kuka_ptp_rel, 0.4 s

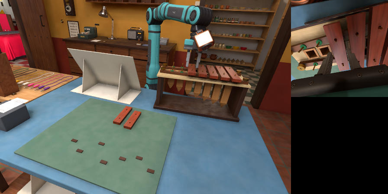R joints -22 -11 104 -6 79 34, 548 170 1024, 16 -4 -99, 20 98 0, 38. Base. Camera 1351 -55 1248, -88 -1 -47, -3 100 4

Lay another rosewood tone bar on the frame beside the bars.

PTP_REL {A1 9.58, A2 3.63, A3 -5.86, A4 2.76, A5 7.92, A6 -9.18}
GRIP(48.3)
